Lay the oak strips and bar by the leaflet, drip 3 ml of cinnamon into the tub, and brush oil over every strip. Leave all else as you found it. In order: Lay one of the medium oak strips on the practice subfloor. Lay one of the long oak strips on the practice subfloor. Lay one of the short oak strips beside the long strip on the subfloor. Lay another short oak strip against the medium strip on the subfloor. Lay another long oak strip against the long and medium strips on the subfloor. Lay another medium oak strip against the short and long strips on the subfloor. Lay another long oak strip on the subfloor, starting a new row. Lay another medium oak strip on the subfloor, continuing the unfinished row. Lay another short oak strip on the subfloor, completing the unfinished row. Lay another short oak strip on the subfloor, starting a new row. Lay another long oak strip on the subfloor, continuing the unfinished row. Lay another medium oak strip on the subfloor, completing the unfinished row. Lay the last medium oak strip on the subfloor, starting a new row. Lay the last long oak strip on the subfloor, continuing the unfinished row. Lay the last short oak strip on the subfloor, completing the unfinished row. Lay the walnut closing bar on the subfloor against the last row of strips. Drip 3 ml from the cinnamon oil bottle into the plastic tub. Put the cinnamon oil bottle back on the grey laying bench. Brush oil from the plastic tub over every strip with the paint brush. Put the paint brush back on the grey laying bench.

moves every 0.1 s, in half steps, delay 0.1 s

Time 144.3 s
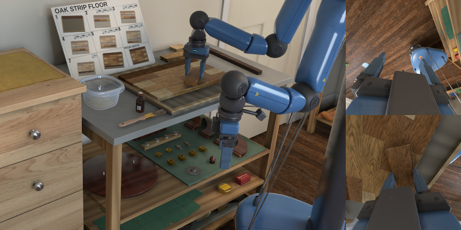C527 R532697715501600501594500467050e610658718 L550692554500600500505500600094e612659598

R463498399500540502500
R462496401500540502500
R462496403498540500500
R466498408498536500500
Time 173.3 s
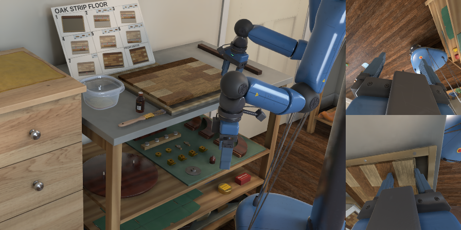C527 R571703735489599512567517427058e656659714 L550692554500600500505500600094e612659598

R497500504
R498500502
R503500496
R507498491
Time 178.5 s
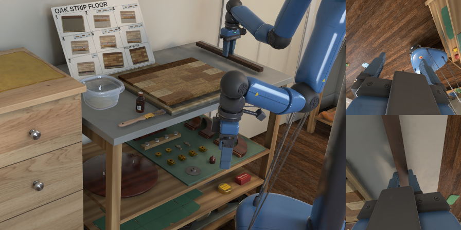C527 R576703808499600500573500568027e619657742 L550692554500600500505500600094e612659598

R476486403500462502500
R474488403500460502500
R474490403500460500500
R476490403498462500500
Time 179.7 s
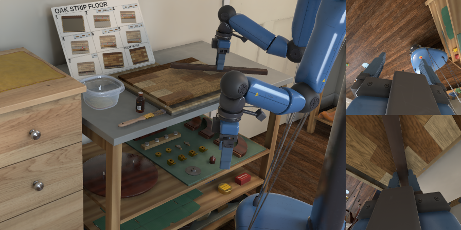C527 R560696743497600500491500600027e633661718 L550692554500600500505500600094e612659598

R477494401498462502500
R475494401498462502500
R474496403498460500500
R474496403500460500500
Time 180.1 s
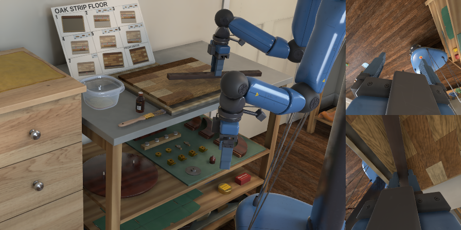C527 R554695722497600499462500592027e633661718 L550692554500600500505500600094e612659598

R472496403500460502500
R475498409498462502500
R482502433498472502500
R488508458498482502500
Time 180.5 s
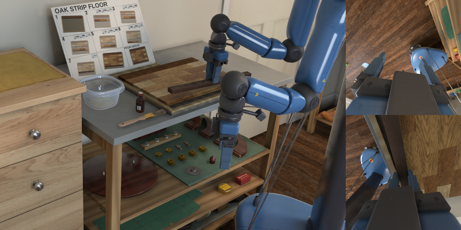C527 R549695702497600498437499577027e627661717 L550692554500600500505500600094e612659598

R491508478
R495504491500498500500
R499500496
hold
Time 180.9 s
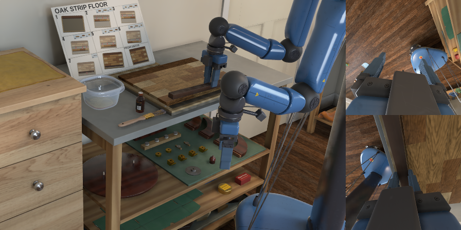C527 R548696697496600497432500574027e625661716 L550692554500600500505500600094e612659598

hold
R498514500
R496526499
R498526502
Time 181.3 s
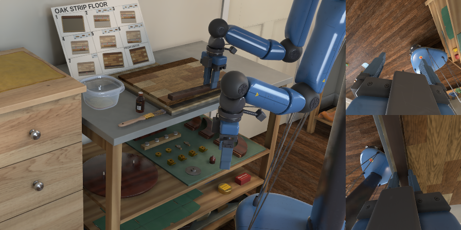C527 R548698697497600497432500574027e625661716 L550692554500600500505500600094e612659598

R500520502
R506512503
R510504502
R508502503502500500500
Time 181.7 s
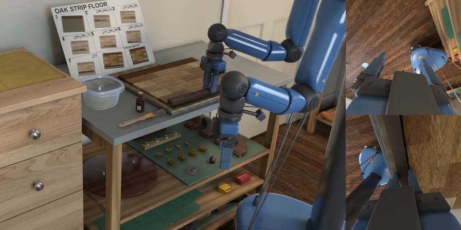C527 R548702697497600497432500574027e626661716 L550692554500600500505500600094e612659598

R502502502506500499500
R500504502510500500500
R500504500514500504500
R500504500515500508500
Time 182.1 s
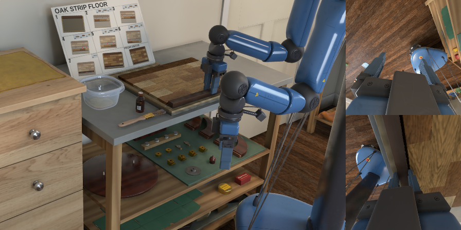C527 R548703698496600503433495574027e627661716 L550693554500600500505500600094e612659598

R500504500513500510510
R500502500507500505509
hold
R500498500500500500500
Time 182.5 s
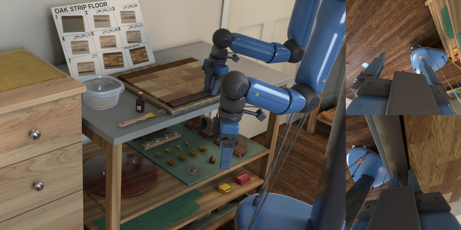C527 R549704697491599510433486573027e628661716 L550692554500600500505500600094e612659598

hold
R500500500
hold
hold
R500490500
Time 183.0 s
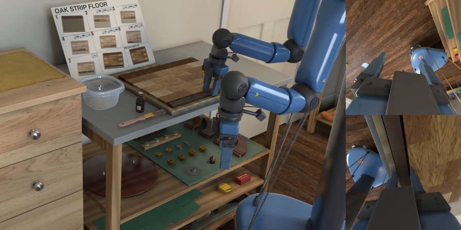C527 R548704698491599510433486573036e628661716 L550692554500600500505500600094e612659598

R500480500
R500476500
R502480500
R500488500
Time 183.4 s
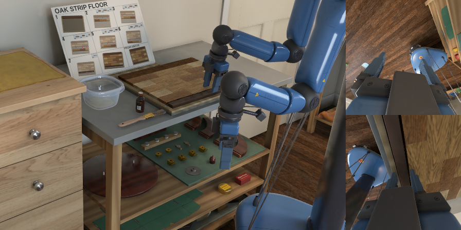C527 R548700697491599510433486573036e628661716 L550692554500600500505500600094e612659598

hold
hold
hold
R500496500 L500496500
R502484500e502486500 L500486500e500486500
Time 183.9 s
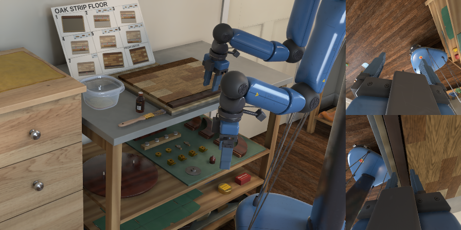C527 R548699698491599510433486573036e627661716 L550692554500600500505500600094e612659598

R500470500e502470500 L500472500e500470500
R500460500e500460500 L500458500e500460500
R502450500e498458500 L502450500e498458498
R500450500e498458500 L500450500e498458500
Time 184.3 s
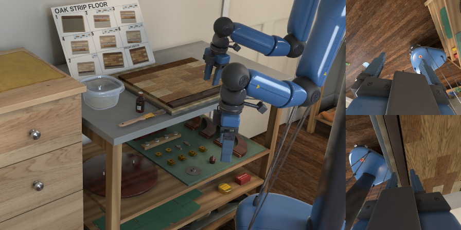C527 R548692698491599510433486573036e627656716 L550685554500600500505500600094e611654598

R500456500e500460500 L500454500e500460500
R500460500e500460500 L500458500e500460500
R500460500e500460500 L500462500e500460500
R500460500e500460500 L500460500e500460500
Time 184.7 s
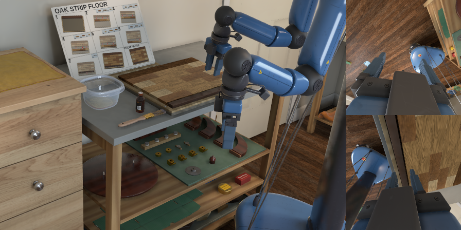C527 R548682697491599510433486573036e627646716 L550675554500600500505500600094e611644598

R500460500e500460500 L502460500e500460500
R500460500e500460500 L502460500e500460500
R500460500e502460500 L500462500e500460500
R500466500e504460501 L500466500e502460502
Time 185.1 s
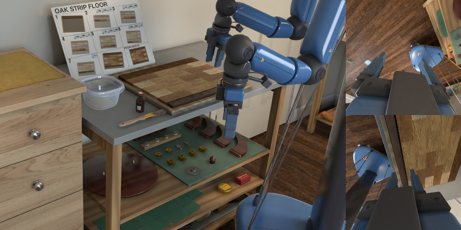C527 R548673697491599510433486573036e627637716 L550666554500600500505500600094e611635598

R500478500e504466501 L500478502e504466503
L500490502
L500498500
hold
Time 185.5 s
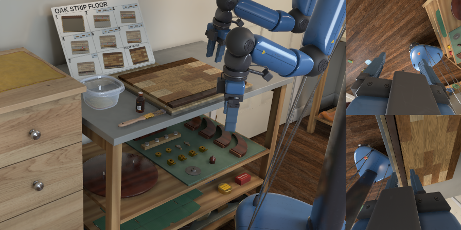C527 R548669697491599510433486573036e627631716 L550662554500600500505500600094e612629598

hold
hold
R502498500
B503504500
B507511500
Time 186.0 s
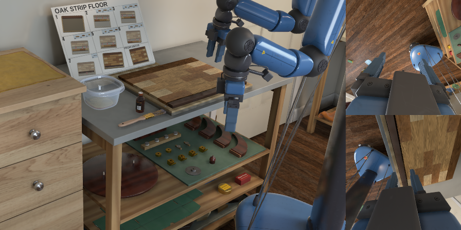C527 R548669697491599510433486573036e627631716 L550662554500600500505500600094e612629598

B512519500
B517526499
B522533499
B526539500
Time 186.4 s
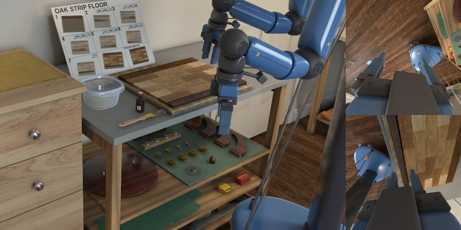C527 R542669689491599510433486573036e622631709 L544662546500600500505500600094e606629591

R496500497 B529543500
B531547499
B534551499
B536554499
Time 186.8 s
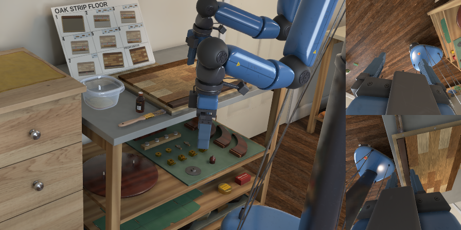C527 R528669670491599510433486573036e608631690 L529662526500600500505500600094e592629573

B537556499
B537557499
B538557500
B537556500
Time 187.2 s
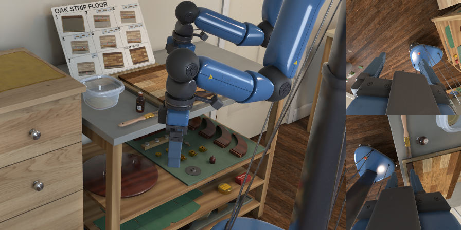C527 R510669646491599510433486573036e591631667 L511662502500600500506500600094e575629549

B535554499
B533550499
B531546499
B528542499
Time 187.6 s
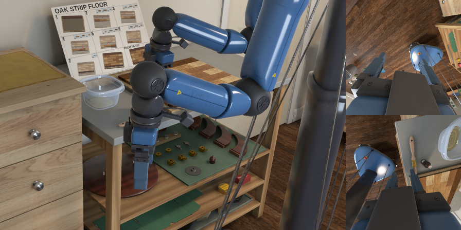C527 R493669623491599511433486573036e574631644 L493662479500600500506500600094e557629526

B524536500
B520530500
B515523500
B510516500
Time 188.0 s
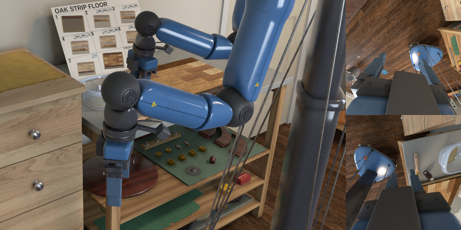C527 R482669608491599511434486573036e562631628 L482663465500600500506500600094e545629510

B506509500
hold
hold
hold
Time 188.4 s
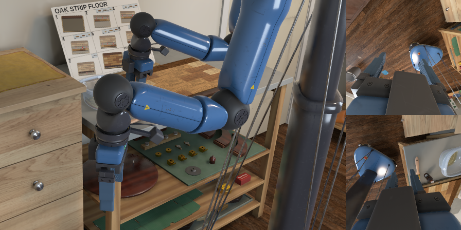C527 R480669605491599511434486573036e559631623 L480662462500600500506500600094e542629506

hold
hold
hold
R502492510509492497530
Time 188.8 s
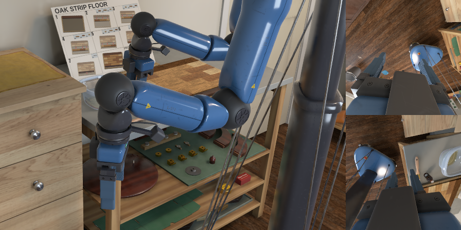C527 R480669606491599510434486573036e559631623 L480662462500600500506500600094e542629506

R508486528517480495500
R511496548528466492500
R514512565540456490500
R515524575548448487500
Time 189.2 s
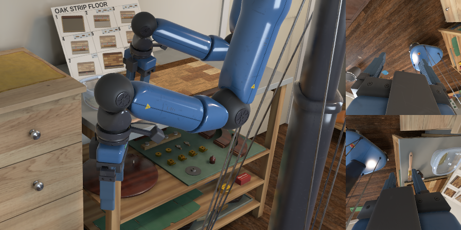C527 R481668614492596525420479556053e559631623 L480662462500600500506500600094e542629506

R514530579551442486500
R514536581553440486500
R512544581553438486500
R512556579553438486500
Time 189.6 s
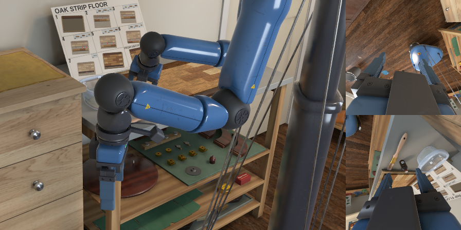C527 R484675631484582555403476507066e567631626 L480662462500600500506500600094e542629506

R511562576552440488500
R510560568548446489500
R508554556540454490500
R506542537529466494500
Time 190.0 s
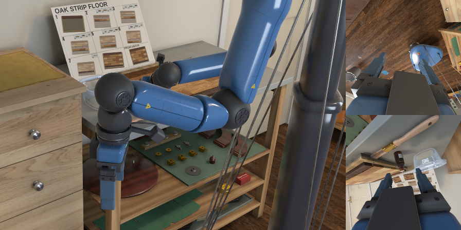C527 R486688647463560571409492459066e579630630 L480662462500600500506500600094e542629506

R503528521519478497500
R500516510
R501508504
R502504502500498500500
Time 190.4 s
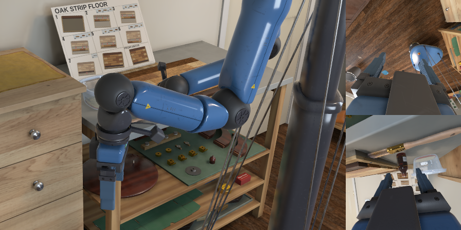C527 R487694651455553572415500447066e582629631 L480662462500600500506500600094e542629506

hold
hold
hold
R489516517
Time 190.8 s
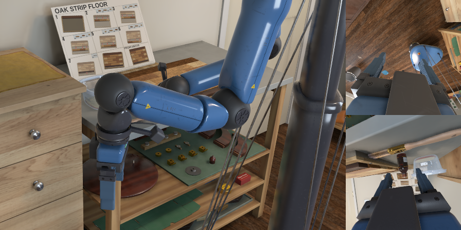C527 R487694652454553572416500446066e583629631 L480662462500600500506500600094e542629506

R479534533
R476540539
R478540537500500500489
R481538531
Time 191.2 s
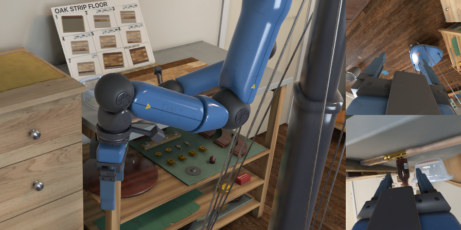C527 R482701659454553572416500446066e579630628 L480662462500600500506500600094e542629506

R484530526
R492516515
R497506504
hold
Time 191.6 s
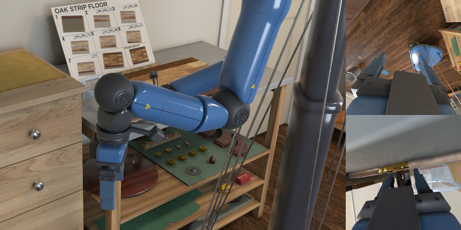C527 R480707663454553572416501446055e572631626 L480662462500600500506500600094e542629506

R500498500500500500460
R500498500500500500460
R500500500500500500460
R500500500500500500490
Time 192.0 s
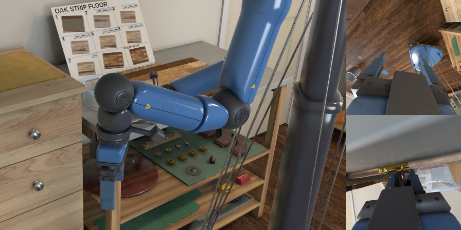C527 R479707663454553572416501446035e572631626 L480662462500600500506500600094e542629506

R500500500500500500490
R500500500500500500490
hold
hold
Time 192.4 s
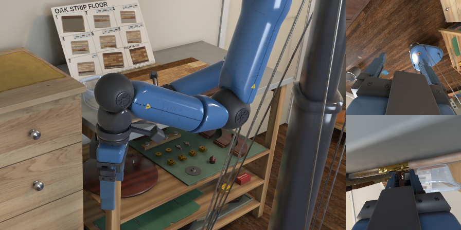C527 R479707663454553572416501446035e572631626 L480662462500600500506500600094e542629506

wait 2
R500468500
R500434500
R496412501500502502500
R485400504499504506500
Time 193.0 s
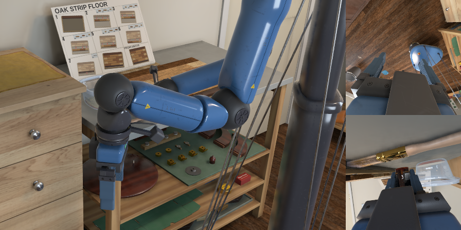C527 R479700663454553571416501446035e576630626 L480662462500600500506500600094e542629506

R460408508498506514500
R437426513497510520500
R412448517494514525500
R398470519493516531500
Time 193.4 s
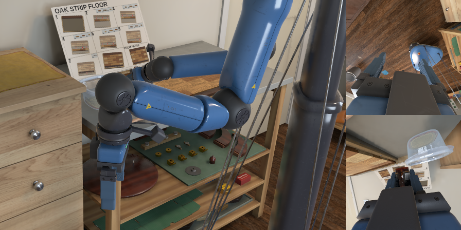C527 R471680665453550573414491450035e576631626 L480662462500600500506500600094e542629506

R394482520493516533500
R396486520493516533500
R404490520491516531500
R415496515492514529500
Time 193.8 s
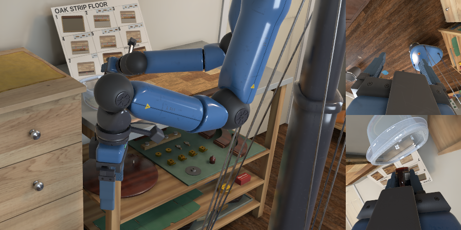C527 R448675669451542576413468462035e555631625 L480662462500600500506500600094e542629506

R444508508492512527500
R473516502490510529500
R484506500483514542500
R484490500477522555500
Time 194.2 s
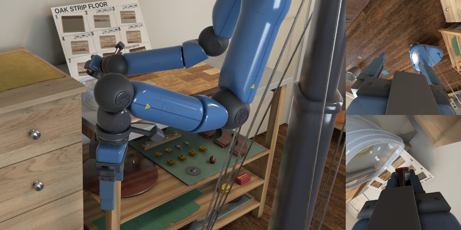C527 R435677671450537578420447474035e540627625 L480662462500600500506500600094e542629506

R484482500474524565500
R484478502473524573500
R488476502470522574500
R491472505470520576500
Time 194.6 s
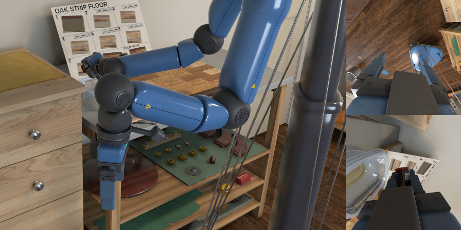C527 R431673672448527581452412499035e535626625 L480662462500600500506500600094e542629506

R495468505470518576500
R501466506472514579500
R507466507474512579500
R509466507474510579500
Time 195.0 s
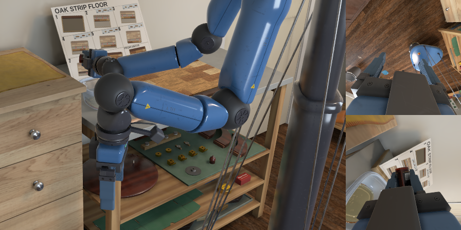C527 R430667673446515583510404524035e535626625 L480662462500600500506500600094e542629506

R513462506473506581500
R517462507473502581500
R521464507474498579500
R523464508474496579500
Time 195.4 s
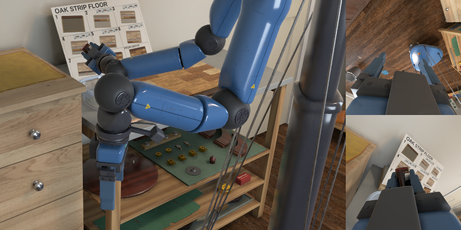C527 R433659674446500584563434540035e538627625 L480662462500600500506500600094e542629506

R523470506475494571500
R521478505478494561500
R516484504485494548500
R512490502491496533500
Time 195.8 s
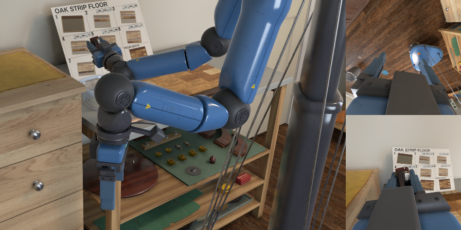C527 R438652676447487583584484551035e542628626 L480662462500600500506500600094e542629506

R506494501496498516500
hold
hold
hold
